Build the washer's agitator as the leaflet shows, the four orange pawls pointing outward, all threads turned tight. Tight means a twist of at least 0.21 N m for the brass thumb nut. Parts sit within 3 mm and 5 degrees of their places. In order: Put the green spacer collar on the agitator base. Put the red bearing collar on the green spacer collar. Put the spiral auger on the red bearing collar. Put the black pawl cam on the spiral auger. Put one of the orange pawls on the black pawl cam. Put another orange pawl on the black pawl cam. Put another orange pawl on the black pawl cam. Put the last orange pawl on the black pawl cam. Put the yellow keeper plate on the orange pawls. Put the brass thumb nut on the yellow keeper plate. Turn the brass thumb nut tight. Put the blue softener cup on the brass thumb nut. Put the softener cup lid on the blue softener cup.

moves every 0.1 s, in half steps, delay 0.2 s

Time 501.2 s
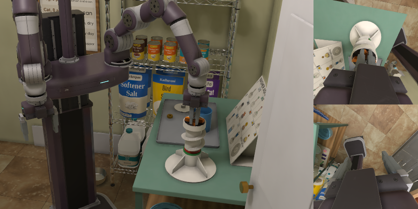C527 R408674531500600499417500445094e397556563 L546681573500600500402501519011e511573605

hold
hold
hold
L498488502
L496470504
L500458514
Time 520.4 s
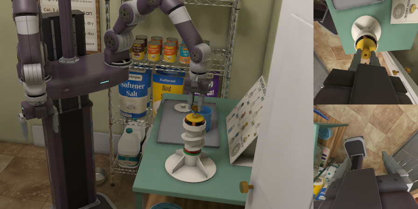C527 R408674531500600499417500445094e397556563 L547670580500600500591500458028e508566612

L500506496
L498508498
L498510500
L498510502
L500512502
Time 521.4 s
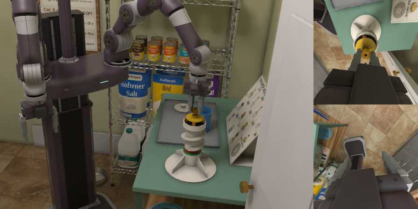C527 R407674531500600499417500445094e397556562 L547672579501600500591500458028e509568611

hold
hold
hold
L498502502500498502500
L498504502
L498508502
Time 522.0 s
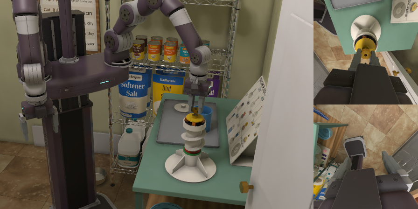C527 R408674531500600499417500445094e397556563 L548672579500600500591500458028e508567611

L498512502
L498516502
L500498502
hold
hold
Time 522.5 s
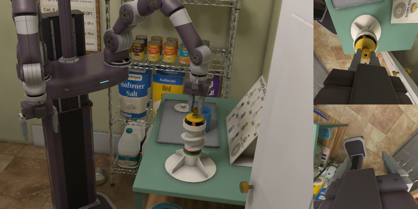C527 R407674531500600499417500445094e397556562 L548672579500600500591500459028e509568611

hold
hold
hold
L496500502
hold
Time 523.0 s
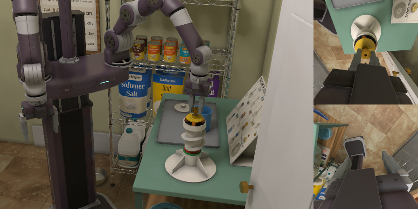C527 R408674531500600499417500445094e397556563 L548672579500600500591500459028e509568611

L496502502
L498504502
hold
L498502502
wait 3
L500504502
L498502500
hold
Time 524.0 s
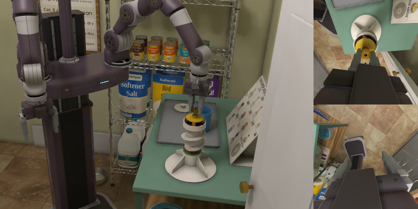C527 R408674531500600499417500445094e397556563 L548672579500600500591500459028e509568611

L496502500
L496502502
L496504504
L496502506
L498502506
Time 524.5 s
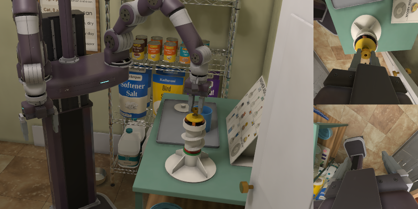C527 R408674531500600499417500445094e397556563 L548672579500600500591500459028e509568611

L500502506
L500500504
L498500502
hold
L498502502
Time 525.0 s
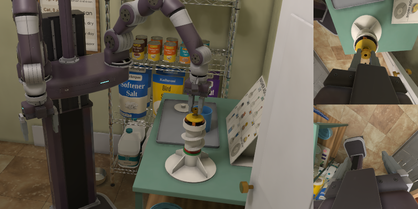C527 R408674531500600499417500445094e397556563 L547672579499600500591501459028e509568611

L498502502
L498504502
L498504502
hold
L498502502
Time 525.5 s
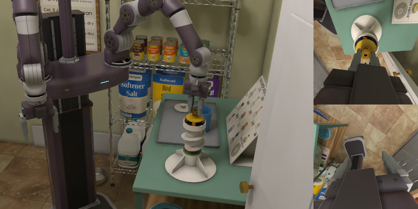C527 R408674531500600499417500445094e397556563 L547674579500600500591500459028e509568611

L498504502
hold
L498506500498500500500
hold
hold
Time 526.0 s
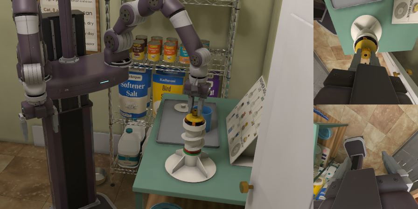C527 R408674531500600499417500445094e397556563 L547674579500600500591500459028e509568611

L498504502
L498502502502500500500
hold
L500498502498500500500
hold
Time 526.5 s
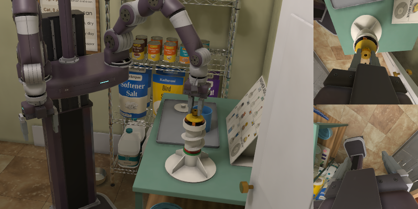C527 R408674531500600499417500445094e397556563 L547674579500600500591500459028e509568611

hold
hold
hold
L500498500500516500504
L500500500500536500500
L500500500500568500500
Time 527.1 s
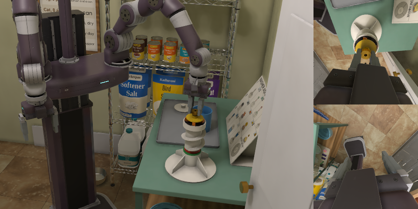C527 R408674531500600499417500445094e397556563 L547674579500600499591500458028e509568611

L500500500500598500500
L500500500498612498500
L500500500498616498500
L502500500500614500500
L502500498500614498500
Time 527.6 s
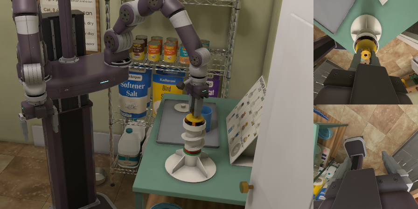C527 R408674531500600499417500445094e397556563 L547674580500600499537500407029e509568611

L502500498498616498500
L500500498498616498500
L500500498498616500500
L500500496498614500500
L500500496498616500500
